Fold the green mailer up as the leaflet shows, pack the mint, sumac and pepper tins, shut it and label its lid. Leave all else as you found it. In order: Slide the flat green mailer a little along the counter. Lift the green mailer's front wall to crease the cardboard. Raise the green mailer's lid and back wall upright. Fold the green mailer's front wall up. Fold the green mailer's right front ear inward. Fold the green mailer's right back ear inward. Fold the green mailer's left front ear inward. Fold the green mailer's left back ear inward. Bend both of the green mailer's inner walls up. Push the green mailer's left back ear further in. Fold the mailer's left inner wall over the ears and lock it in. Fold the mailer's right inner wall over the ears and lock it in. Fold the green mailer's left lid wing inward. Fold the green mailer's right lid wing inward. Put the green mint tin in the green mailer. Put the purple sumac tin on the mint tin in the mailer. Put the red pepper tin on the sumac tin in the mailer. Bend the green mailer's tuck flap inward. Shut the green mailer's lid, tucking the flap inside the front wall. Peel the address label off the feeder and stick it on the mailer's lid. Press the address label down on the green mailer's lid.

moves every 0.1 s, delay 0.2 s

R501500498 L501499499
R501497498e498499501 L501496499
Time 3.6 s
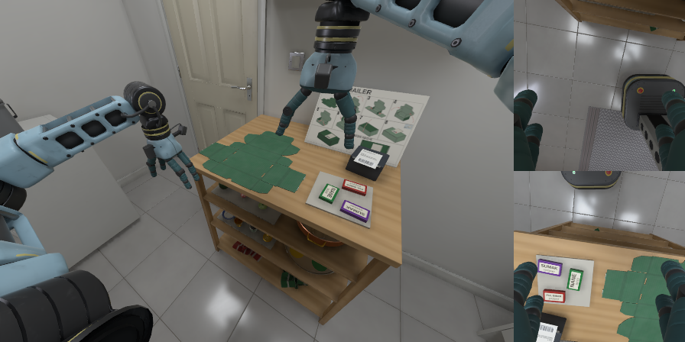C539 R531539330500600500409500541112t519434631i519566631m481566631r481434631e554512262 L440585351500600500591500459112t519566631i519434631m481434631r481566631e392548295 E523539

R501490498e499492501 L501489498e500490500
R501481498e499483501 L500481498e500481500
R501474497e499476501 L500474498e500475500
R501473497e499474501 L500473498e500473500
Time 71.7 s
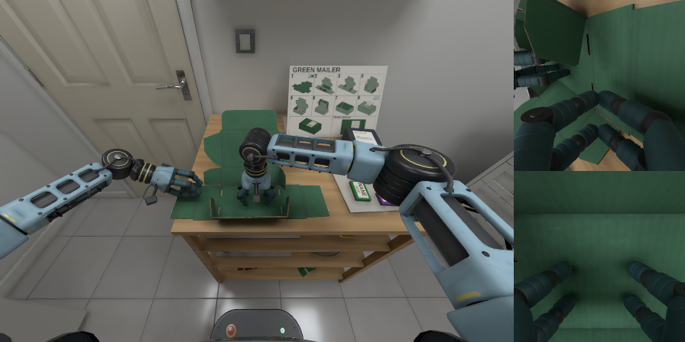C547 R502621333500600500400500500050t519467631i519533631m481532631r481468631e571560301 L452615341582557506443582509000t519505631i519492630m481492630r481506630e382572265 E500547

L491501551
Rm500502500 L496502552
Ri500497501 L506503546
Rt500502501r500498501 L523504534
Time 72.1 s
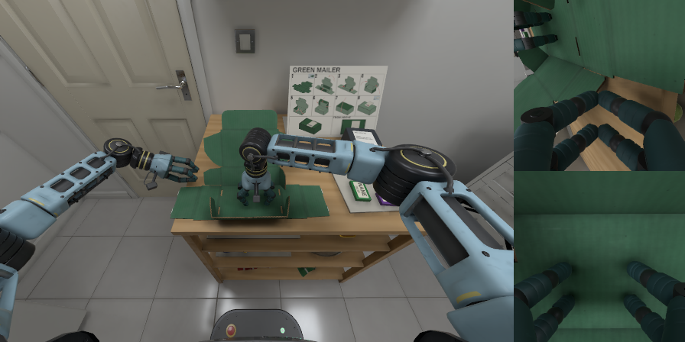C547 R502621332500600500400500500050t518467631i519533631m481532631r481467631e572560301 L446615357583555511444581517000t519505631i519492630m481492630r481506630e389575274 E500547

L531505520
L525503509
Rm500499500
Rt500502500i500497500 L506500501
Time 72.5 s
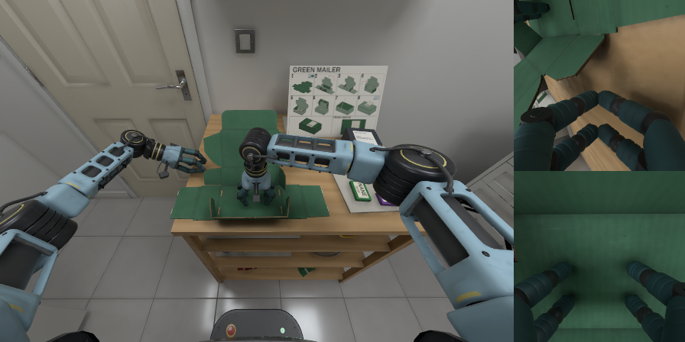C547 R502621332500600500400500500050t518467631i519533631m481534631r481467631e571560301 L452616367583555511444581517000t519505631i519492630m481492630r481506630e399576285 E500547

hold
hold
Rr500498500
hold
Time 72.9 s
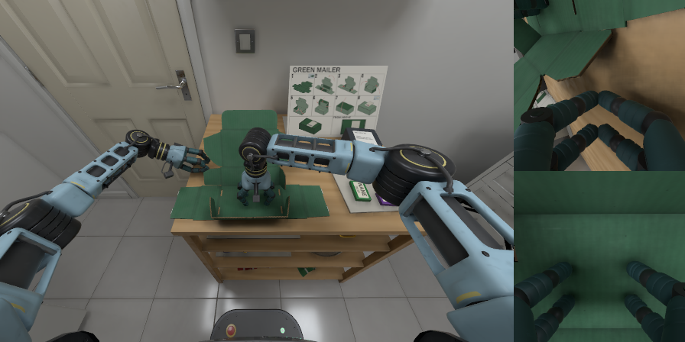C547 R502621332500600500400500500050t518467631i519533631m481533631r481467631e571560301 L454616368582555512443581517000t519505631i519492630m481492630r481506630e400577286 E500547

hold
L501501499
hold
Rt501502500
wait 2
L501500491500500501500
L502499482
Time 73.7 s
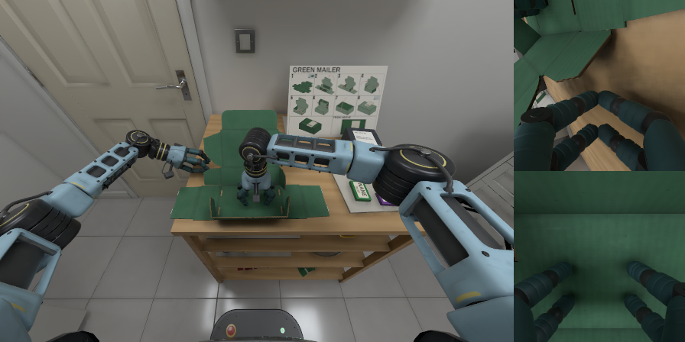C547 R502621332500600500400500500050t519467631i519533631m481533631r481467631e571560301 L454617367582555512443581517000t519505631i519492630m481492630r481506630e400577286 E500547

L503499474501501501500
L504499472
L506500471
L508500471
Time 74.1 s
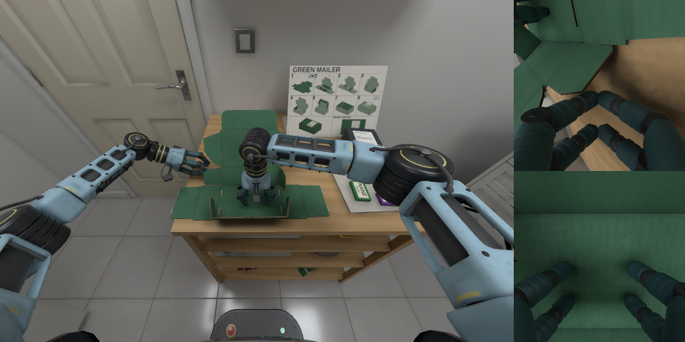C547 R502621332500600500400500500050t519467631i519533631m481533631r481467631e571560301 L454617363582556512442580517000t519505631i519492630m481492630r481506630e396577282 E500547

Rt500502500i500496500 L510500472
Rr500499500 L512500474
L515499476
L518500477
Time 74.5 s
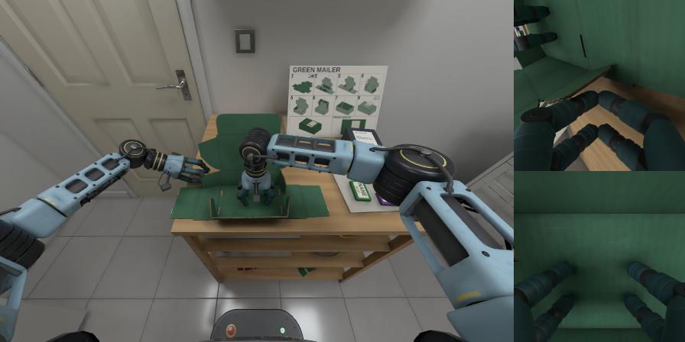C547 R502621332500600500400500500050t519467631i519533631m481533631r481466631e571560301 L456617354582556512442580518000t519505631i519492630m481492630r481506630e390576275 E500547

L521500479
L523500480
L525500483
L526499486i500502499
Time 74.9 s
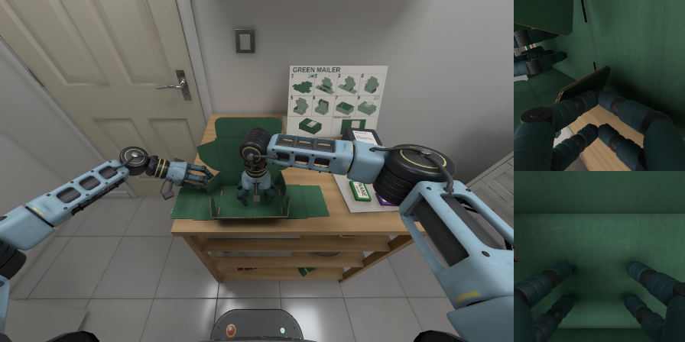C547 R502621332500600500400500500050t519467631i519533631m481533631r481466631e571560301 L461617347582556512442580518000t519505631i519492630m481492630r481506630e386575270 E500547

L527500491
Rm500500501 L529499495
Rr500501500 L531500501
Ri500497501m500501501 L528500506
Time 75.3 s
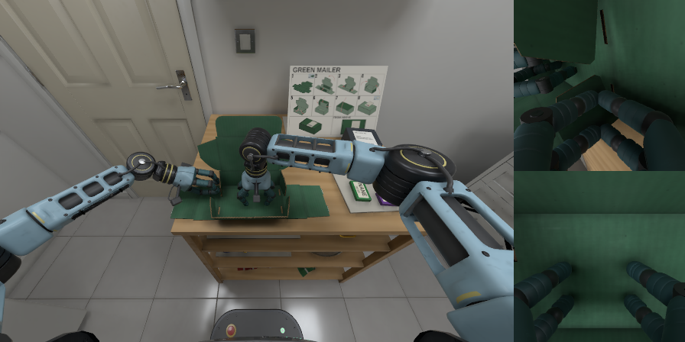C547 R502621332500600500400500500050t519467631i519533631m481533631r481466631e572560301 L469617342582556512442580518000t519505631i519492630m481496628r481508631e386575269 E500547

L519500506
Lm500501500
L504500502i500503499
L499500500
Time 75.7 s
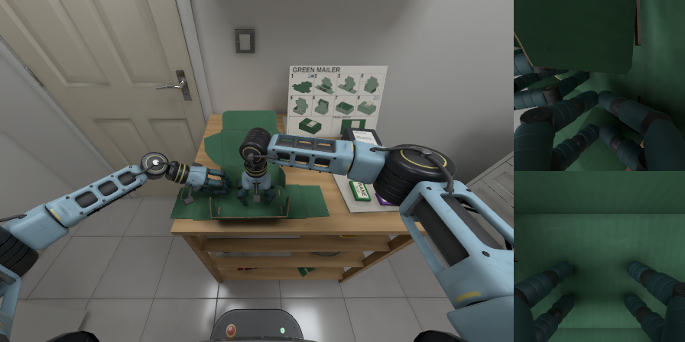C547 R502621332500600500400500500050t519467631i519533631m481533631r481467631e571560301 L477617342582556511443580518000t519505631i519492630m481493629r481506630e389577273 E500547

Ri500496500 L484500495
L467498491r500497499
L456491494
R501505499 L454483498499500501500
